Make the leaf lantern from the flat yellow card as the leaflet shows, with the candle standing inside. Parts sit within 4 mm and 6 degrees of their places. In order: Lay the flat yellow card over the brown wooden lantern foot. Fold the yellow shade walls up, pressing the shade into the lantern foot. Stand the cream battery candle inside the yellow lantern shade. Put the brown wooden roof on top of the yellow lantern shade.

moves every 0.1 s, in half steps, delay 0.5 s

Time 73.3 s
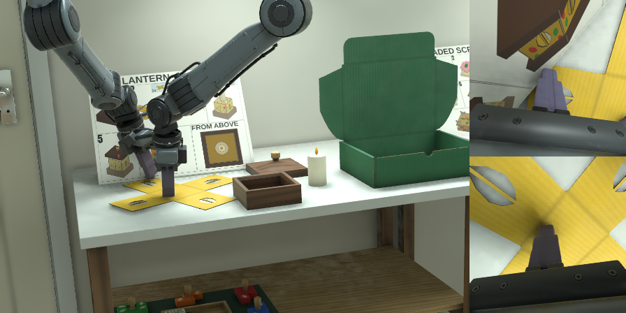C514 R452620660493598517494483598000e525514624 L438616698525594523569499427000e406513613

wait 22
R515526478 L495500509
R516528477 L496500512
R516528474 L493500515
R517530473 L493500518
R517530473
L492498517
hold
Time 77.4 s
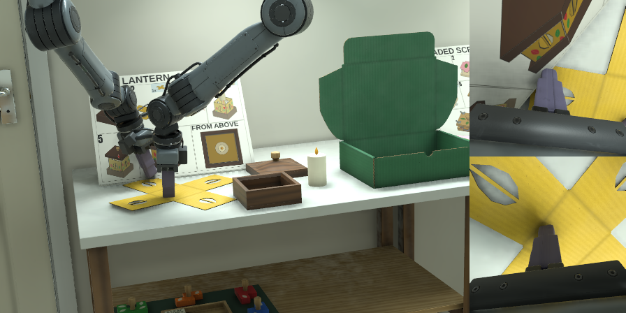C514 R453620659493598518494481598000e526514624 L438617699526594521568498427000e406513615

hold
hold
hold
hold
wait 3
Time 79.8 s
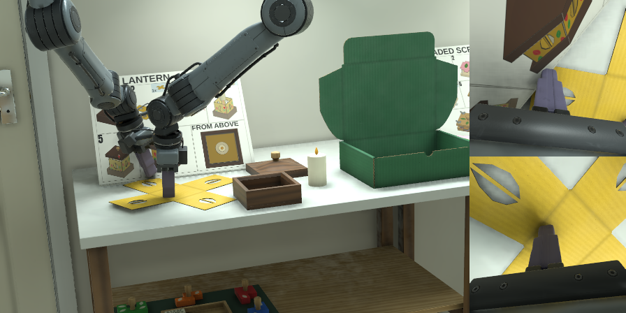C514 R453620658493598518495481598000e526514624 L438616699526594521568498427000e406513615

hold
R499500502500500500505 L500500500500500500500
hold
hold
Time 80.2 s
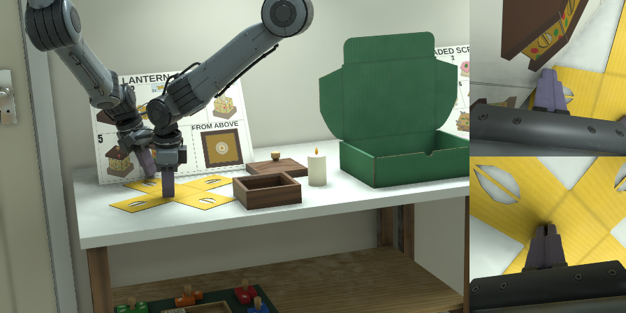C514 R452619659493598519494481598010e526514624 L438616699527594521568497426000e407513614

hold
hold
hold
hold
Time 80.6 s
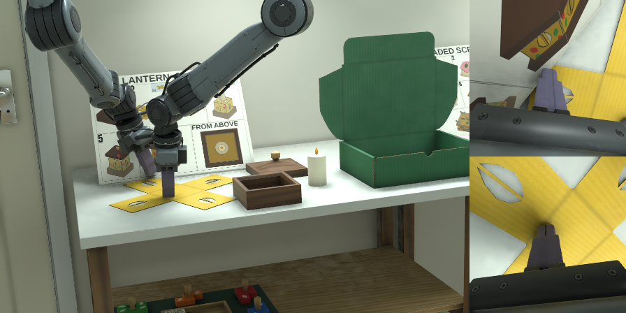C514 R452619658494598518494481598000e526514623 L438615699527594521568497426000e407513614

hold
hold
hold
hold
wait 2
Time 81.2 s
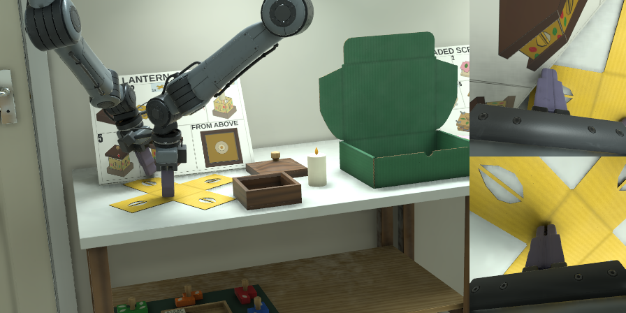C514 R452619658493598518494481598003e526514623 L438615699527594521568497426000e407513614

hold
hold
hold
hold
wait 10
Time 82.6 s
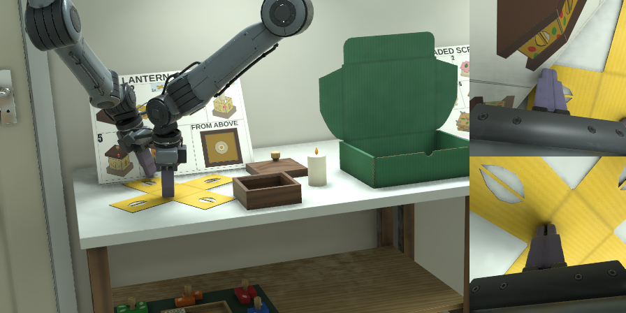C514 R452619658493598518494481598003e526514623 L438615699527594521568497426000e407513614

hold
hold
hold
hold
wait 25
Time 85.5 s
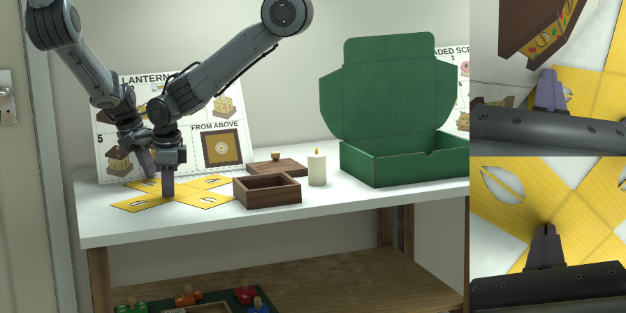C514 R452619658493598518494481598003e526514623 L438616699527594521568497426000e407513614

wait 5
R500498500500500500495
R500494503
R498490509498500499500
R497492513496500499500
R495494516494500498500
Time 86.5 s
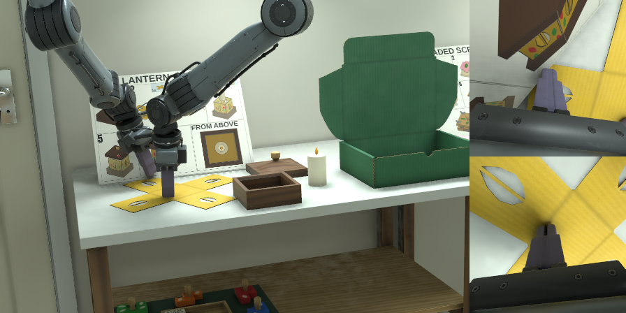C514 R452619658493598518494481598003e526514623 L438616699527594521568497426000e407513614

R496498515
R497502510497500500500
R501506506 L500500500
R500510503498498499500
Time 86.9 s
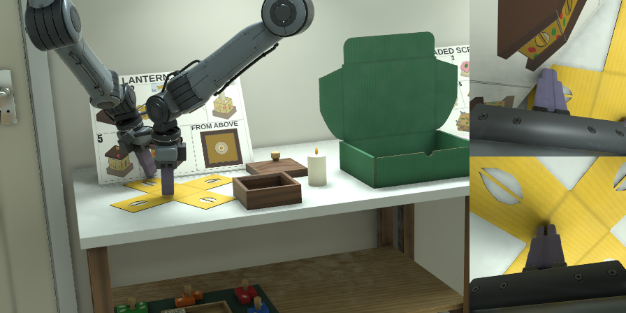C514 R452618660494598517494483598000e526514624 L438616699527594521568497426000e407513614

R499514502
R499516502500500500500
R501516498
R501516498
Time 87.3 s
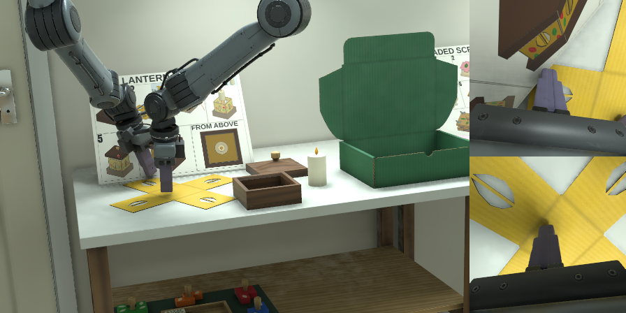C514 R451618662494599514494485599000e524515624 L438616699527594521568497426000e407513614

R501520498
R503520497
R503520493 L496500502
R506522487 L497500503
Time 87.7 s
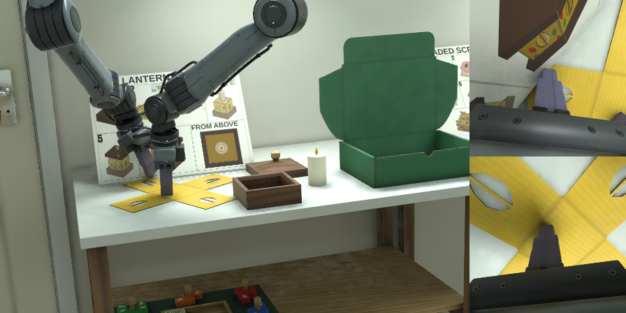C514 R451620662495599514494486599000e522515625 L438616699527594521568497426000e407513614

R508526481 L496500505
R509526479 L496498505
R509526476 L495498506
hold
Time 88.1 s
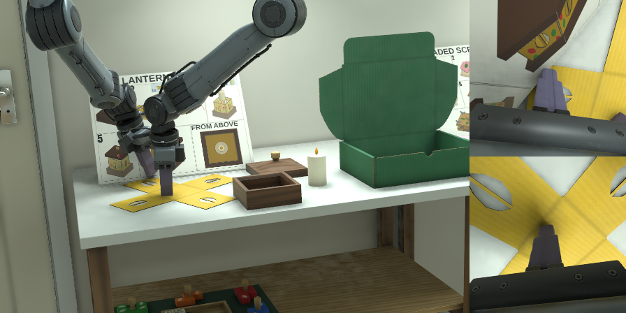C514 R451620662495599514494485599000e522515625 L438616699527594521568497426000e407513615

L495498509
hold
hold
hold
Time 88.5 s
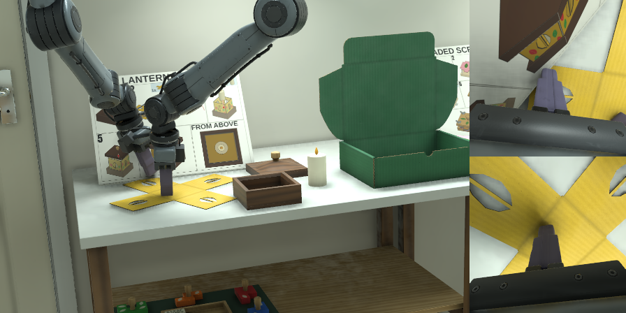C514 R451620662494599516494484598000e522515624 L438616699527594520567497426000e407513615

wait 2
R511526473 L494498511
R512526469 L494498513
R515526466 L493498515
R515526466e504500495 L492498517
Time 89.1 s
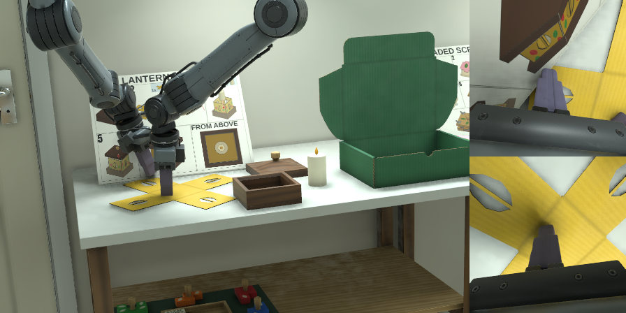C514 R451620662494598516494483598000e523515624 L438616699527594520567496426000e407513615

R513526467 L492498517
hold
hold
hold
hold
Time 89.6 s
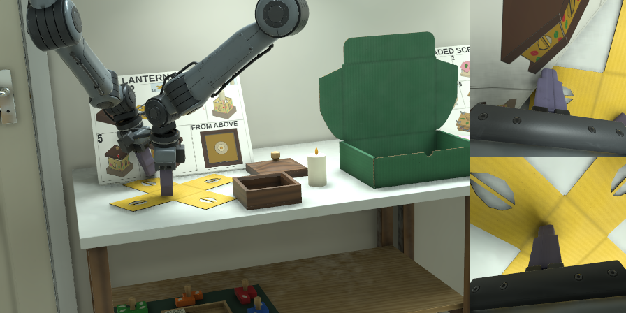C514 R451620661494598517494483598000e524515624 L438616700528594519567496426000e407513616

hold
hold
hold
R513526474 L491498518
R515526471 L489498520
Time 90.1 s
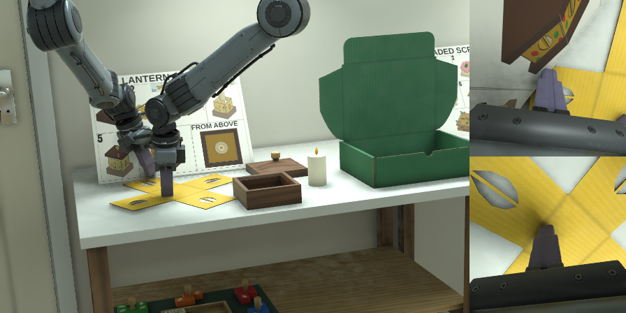C514 R451620660494598517494483598000e524515624 L438616700528594519567495425000e407513616

R516526467 L490498522
R516526467
R517526470 L490496522
hold
hold
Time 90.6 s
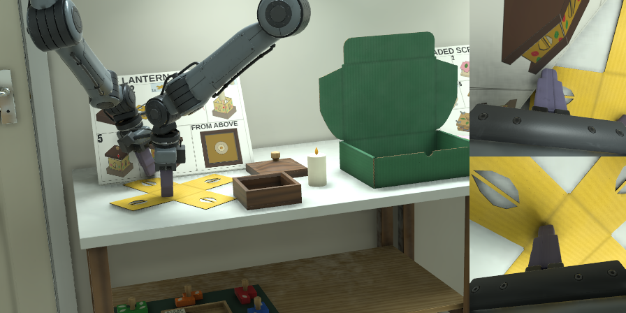C514 R452620660493598517494483598000e524515624 L438616700528594519566495425000e407513616

hold
hold
hold
hold
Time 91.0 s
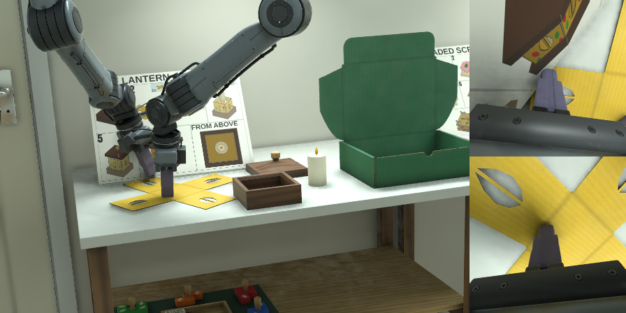C514 R452620659493598517494482598000e525515623 L438616700528594518566495425000e407513617

hold
R516528474 L488498524
R515528471 L487498526
R517530470 L486496527
R518530468 L487496528
hold
L487496528
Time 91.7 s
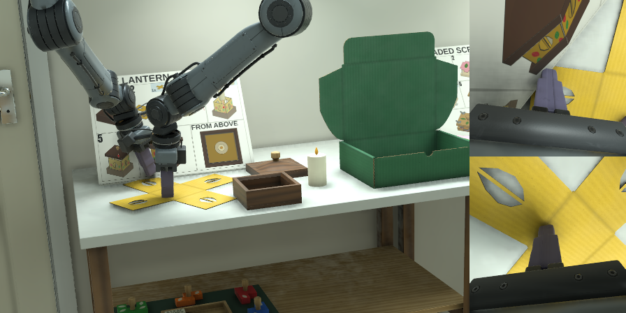C514 R452620658493598517494483598000e525515623 L438616700528594518566495425000e407513617

hold
hold
hold
hold
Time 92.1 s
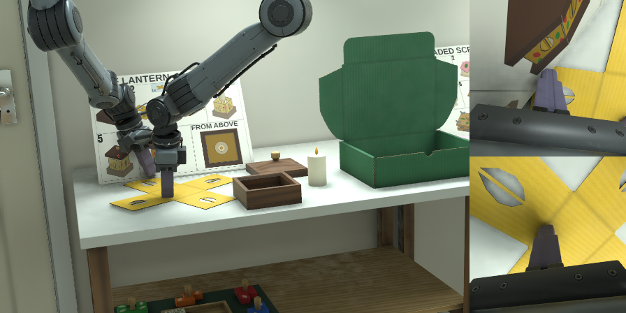C514 R452620658493598518495482598000e525514623 L438616700528594518566494425000e407513617

hold
R519532467
R520534465 L486498530
hold
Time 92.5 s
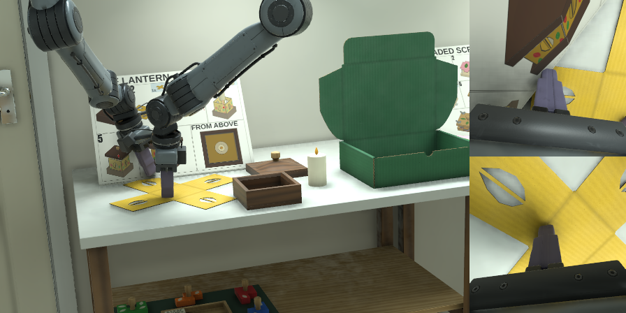C514 R452620658493598518495482598000e525514623 L438616700528594517566494425000e407513617

R520536465 L485496532
hold
hold
hold
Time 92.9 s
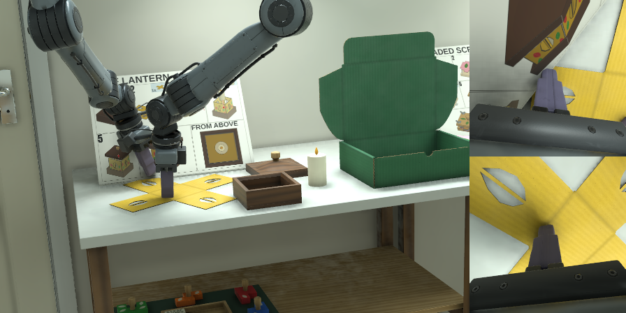C514 R452620658492598518495482598000e525514622 L438616700528594517566494425000e407513618

hold
hold
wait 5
L486498530
hold
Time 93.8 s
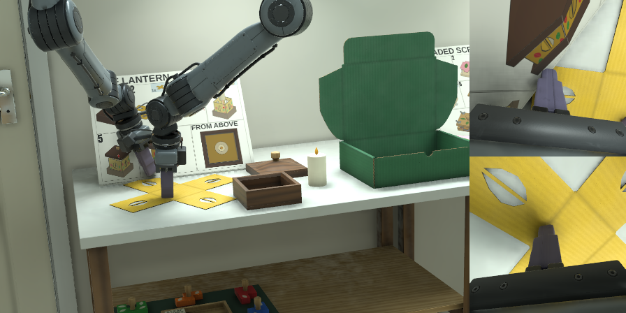C514 R452620658492598518495482598000e525514622 L438616700529594517565494425000e407513618

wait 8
R523536468
R523538468 L485498532
R523540465
hold
hold
hold
hold
hold
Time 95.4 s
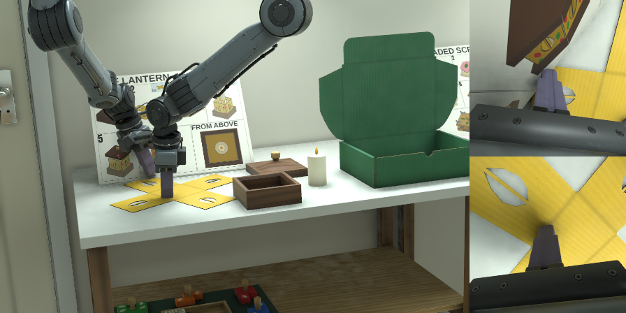C514 R452620657492598518495481598000e525514622 L438616700529594517565494425000e407513618

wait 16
R526540467 L485498532
R526542467
hold
hold
hold
R526542467
hold
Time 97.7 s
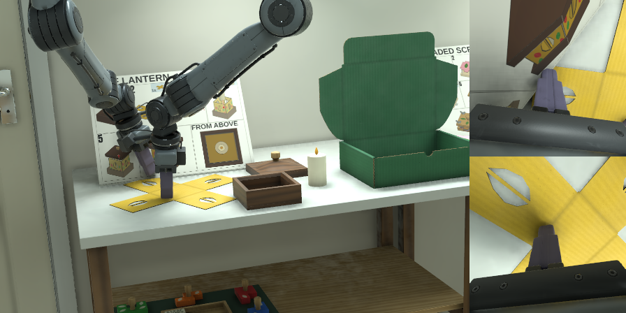C514 R452620657492598518494481598000e525514622 L438616701529594517565494425000e407513618

hold
hold
hold
R526542467
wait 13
R526544467
R528544466
hold
hold
hold
hold
hold
hold
hold
hold
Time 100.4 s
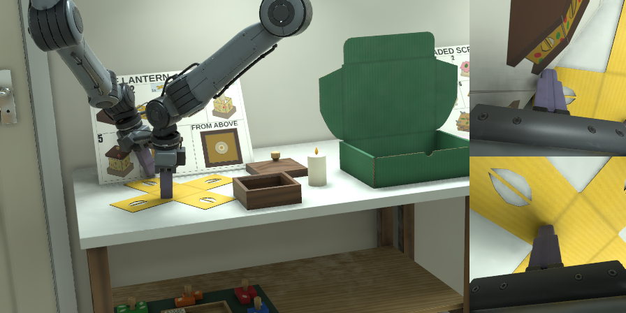C514 R451620656492598518494481598000e525514622 L438616701529594517565494425000e407513618

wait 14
R529544467 L483498530
hold
hold
hold
hold
hold
hold
L485498532
hold
hold
hold
hold
hold
hold
hold
R531546468
hold
hold
hold
hold
hold
hold
hold
hold
R531544468
R532544467
hold
hold
hold
hold
hold
hold
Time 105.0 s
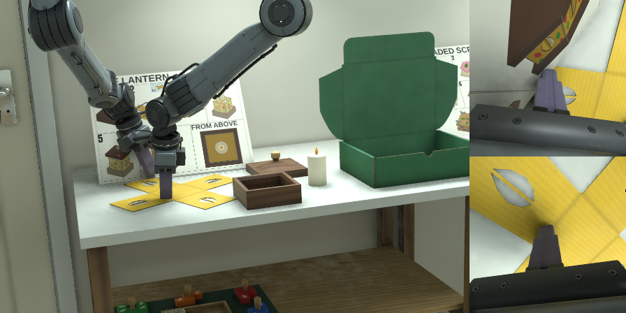C514 R451620656492598518494481598000e525514621 L438616701529594517565494424000e407513618

hold
hold
hold
hold
hold
hold
hold
hold
hold
hold
hold
hold
hold
hold
hold
hold
hold
R532546467 L485500532
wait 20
R533544468
hold
hold
hold
hold
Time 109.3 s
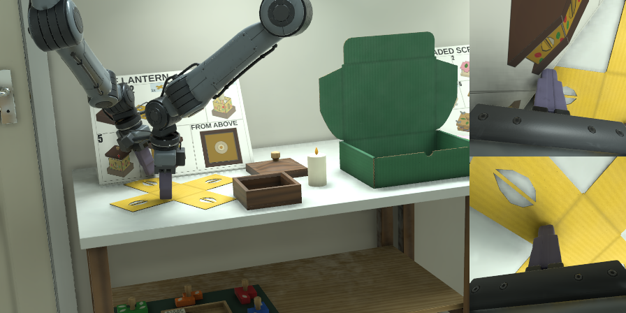C514 R451620655492598518494481598000e525514621 L438616701529594517565494424000e407513618

R533544468
hold
hold
hold
hold
hold
R533544468
hold
hold
hold
hold
hold
hold
hold
hold
hold
hold
hold
hold
R533544468
hold
R535544466
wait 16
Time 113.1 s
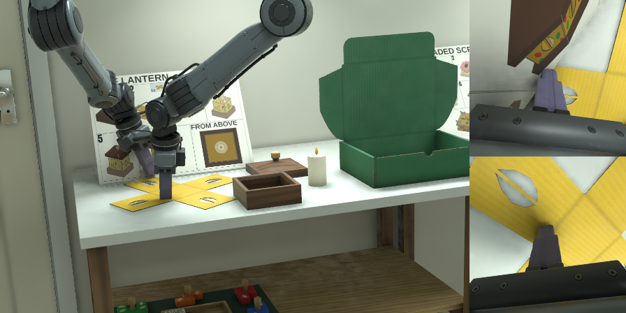C514 R451620655491598518494481598000e525514621 L438616701529594517565494424000e407513618

hold
hold
hold
hold
hold
L485500529
hold
R535544466
hold
hold
L486500530
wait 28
R535542469 L486500530
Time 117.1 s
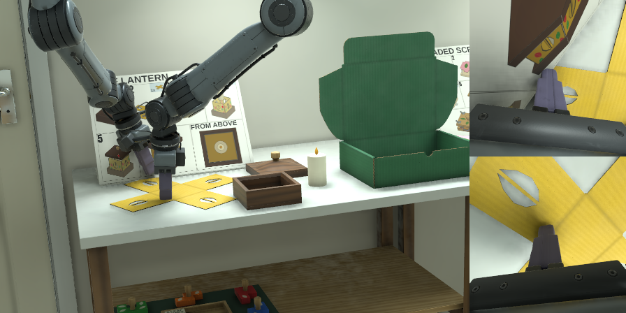C514 R451620654491598518494481598000e525514621 L437615702529594517565494424000e407513619

hold
hold
hold
hold
hold
R535542469
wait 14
R535542469
R536542468
hold
hold
hold
hold
hold
hold
hold
hold
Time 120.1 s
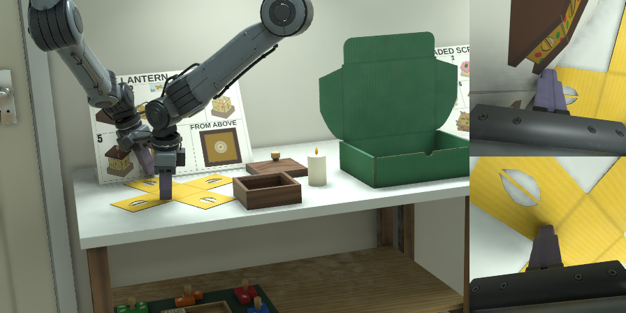C514 R451620654491598518494481598000e526514621 L437615702529594517565494424000e407513619

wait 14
R536542468
hold
L486500530
hold
R536542468
hold
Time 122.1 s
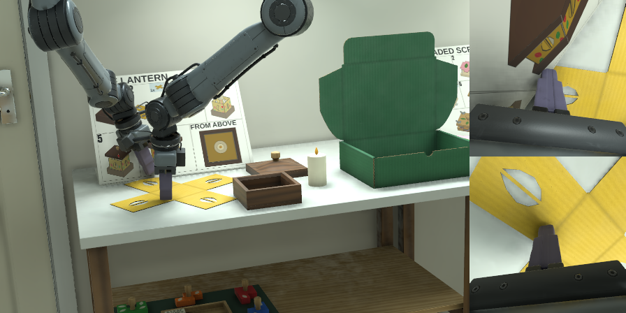C514 R451620654491598518494481598000e526514620 L437615702529594517565494425000e407513619

hold
hold
hold
hold
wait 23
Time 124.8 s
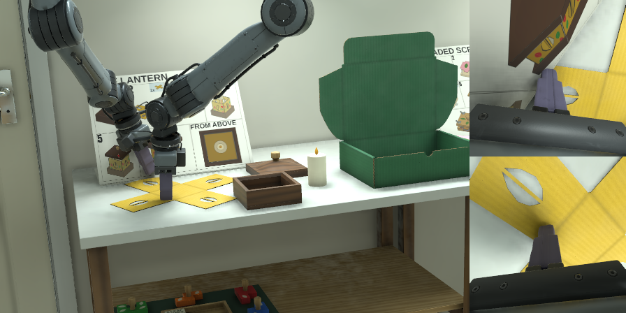C514 R451620654491598518494481598000e526514620 L437615702529594517565494424000e407513619

hold
hold
hold
hold
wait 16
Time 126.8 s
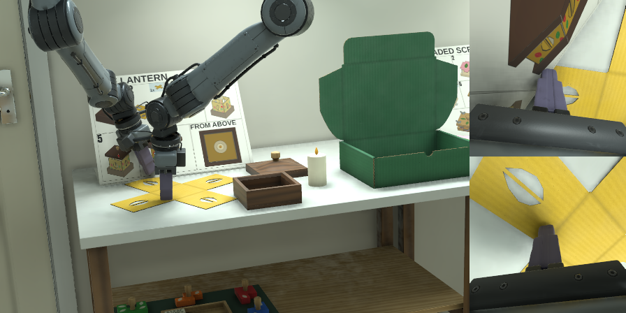C514 R452620653492598518494482598000e526514620 L437615702529594518565494425000e407513619

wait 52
R530540475 L488500521
R528536479 L491500518
R521530483 L493500512
R514524488 L497500507
R509514492e492500507 L498500506
R504504498e497500507 L499500504
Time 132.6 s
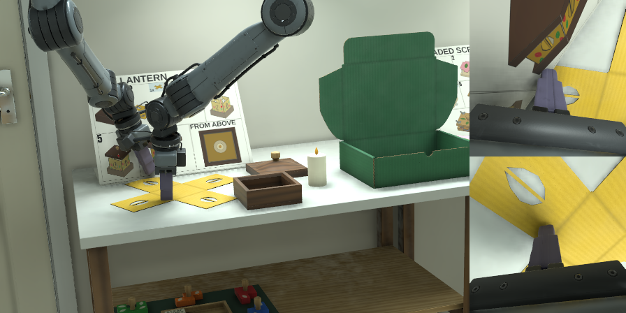C514 R452620653492598517494482598000e526514620 L437615702529594518566494425000e407513619

R501494508e501500506
R500488523
R499488543
R501494552
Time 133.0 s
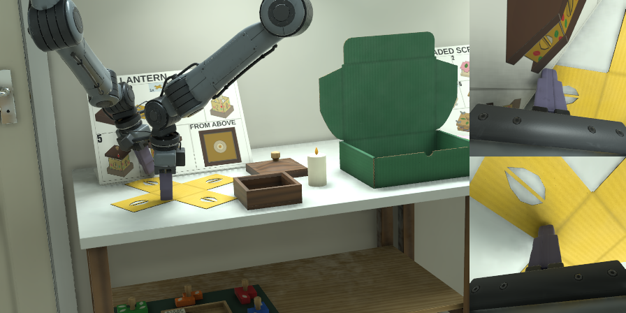C514 R452620653494599516494484599000e525514621 L437615702528594520567496426000e407513617

R501498557
R501502552
R501510540
R500516526
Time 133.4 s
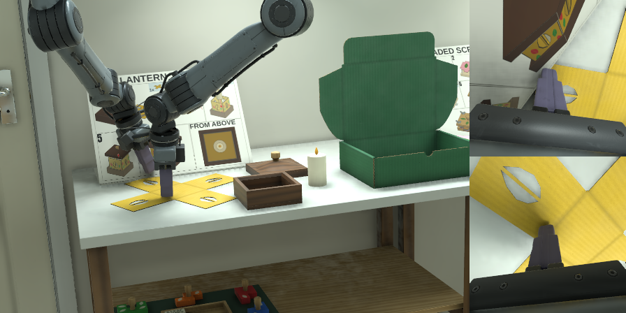C514 R452618658495599514493485599000e525515623 L437615703527594521567497426000e407513617

R500518513e489500517
R502520504
R502520501
R503520500
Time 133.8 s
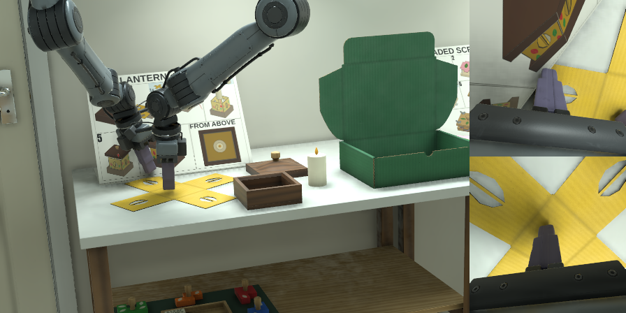C514 R452618669495599514493486599000e523515626 L437615703527594521568497426000e407513617

R503524497
R505524494 L497502503
R507526488 L496500505
R508528483 L495500506
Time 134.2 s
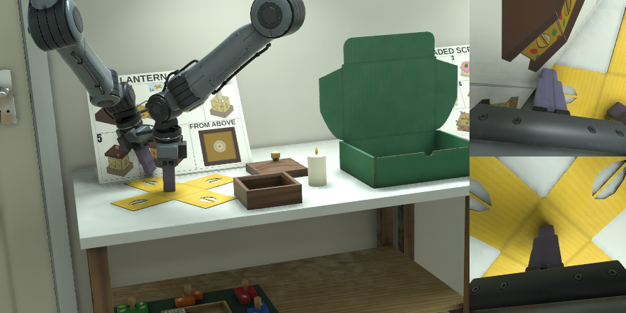C514 R452620670495599514493486599000e521515628 L437615702527594521568497426000e407513617

R511528480 L494500511
R510530478 L493500512
hold
L493498512
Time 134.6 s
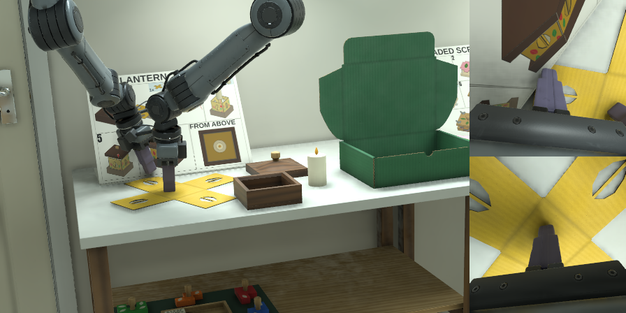C514 R452620670495599515494485599000e521515628 L437615703527594521567497426000e407513617

hold
hold
hold
hold
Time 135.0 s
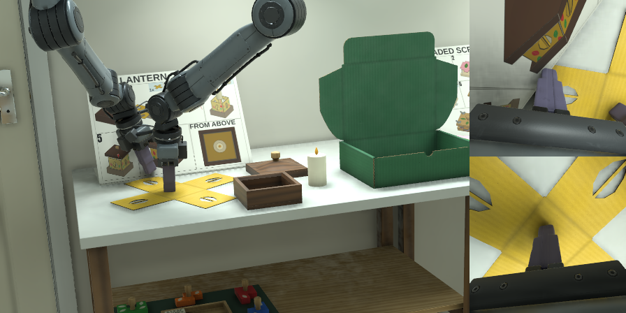C514 R452620670494599516494484598000e522515628 L437615703527594520567496426000e407513618

hold
hold
hold
R510530485
R509530482
